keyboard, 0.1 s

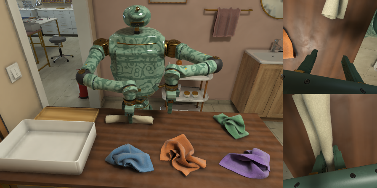R -61 671 831, 0 100 1, -7 1 -100, 17. L 153 586 834, 0 100 0, 7 0 100, 60. Base. Camera 686, 0 51 86, 100 0 0

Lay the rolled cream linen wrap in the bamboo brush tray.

R> d1 r2 x1
